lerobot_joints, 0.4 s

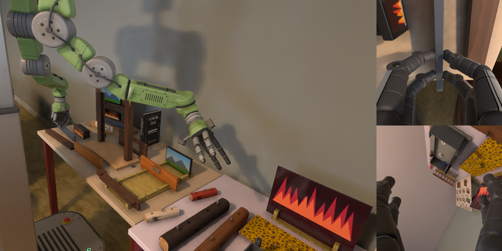R joints 37 -14 49 45 98 77 117, 334 -635 267, -21 -83 -52, 85 11 -52, 126, tips 18 -74 147, 18 74 147, -18 74 147, -18 -74 147. L joints 52 -8 15 62 19 -76 -33, 272 456 37, 2 9 -100, -100 6 -1, 5, tips 18 10 146, 18 -11 146, -18 -10 146, -18 11 146. Torso joints 825. Base. Camera -253 -1008 627, 71 61 -35, 68 -73 11
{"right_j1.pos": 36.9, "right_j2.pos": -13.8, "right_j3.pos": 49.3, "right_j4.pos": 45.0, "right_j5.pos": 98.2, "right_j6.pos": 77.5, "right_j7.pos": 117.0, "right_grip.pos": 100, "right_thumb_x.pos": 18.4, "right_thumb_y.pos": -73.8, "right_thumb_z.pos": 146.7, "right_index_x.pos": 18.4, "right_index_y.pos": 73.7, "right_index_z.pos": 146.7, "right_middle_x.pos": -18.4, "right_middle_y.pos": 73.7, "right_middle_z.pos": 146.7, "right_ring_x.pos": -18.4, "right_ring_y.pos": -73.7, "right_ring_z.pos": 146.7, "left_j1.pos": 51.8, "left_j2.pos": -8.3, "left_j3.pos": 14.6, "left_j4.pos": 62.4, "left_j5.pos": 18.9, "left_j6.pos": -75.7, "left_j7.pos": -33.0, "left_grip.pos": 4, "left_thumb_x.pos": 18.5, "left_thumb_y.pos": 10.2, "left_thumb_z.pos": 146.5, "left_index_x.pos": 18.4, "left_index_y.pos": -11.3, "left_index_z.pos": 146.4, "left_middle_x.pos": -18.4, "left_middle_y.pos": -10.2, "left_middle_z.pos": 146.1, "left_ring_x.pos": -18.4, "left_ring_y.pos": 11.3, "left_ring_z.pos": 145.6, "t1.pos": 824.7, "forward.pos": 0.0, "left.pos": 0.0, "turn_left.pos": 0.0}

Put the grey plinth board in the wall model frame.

{"right_j1.pos": 36.9, "right_j2.pos": -13.7, "right_j3.pos": 49.3, "right_j4.pos": 45.0, "right_j5.pos": 98.2, "right_j6.pos": 77.5, "right_j7.pos": 117.1, "right_grip.pos": 100, "right_thumb_x.pos": 18.4, "right_thumb_y.pos": -73.8, "right_thumb_z.pos": 146.7, "right_index_x.pos": 18.4, "right_index_y.pos": 73.6, "right_index_z.pos": 146.7, "right_middle_x.pos": -18.4, "right_middle_y.pos": 73.6, "right_middle_z.pos": 146.7, "right_ring_x.pos": -18.4, "right_ring_y.pos": -73.6, "right_ring_z.pos": 146.7, "left_j1.pos": 52.9, "left_j2.pos": -6.6, "left_j3.pos": 13.6, "left_j4.pos": 60.2, "left_j5.pos": 19.3, "left_j6.pos": -74.8, "left_j7.pos": -34.6, "left_grip.pos": 5, "left_thumb_x.pos": 18.5, "left_thumb_y.pos": 11.4, "left_thumb_z.pos": 146.6, "left_index_x.pos": 18.4, "left_index_y.pos": -12.5, "left_index_z.pos": 146.5, "left_middle_x.pos": -18.4, "left_middle_y.pos": -11.4, "left_middle_z.pos": 146.3, "left_ring_x.pos": -18.4, "left_ring_y.pos": 12.6, "left_ring_z.pos": 145.8, "t1.pos": 824.7, "forward.pos": -0.1, "left.pos": -0.1, "turn_left.pos": 0.0}
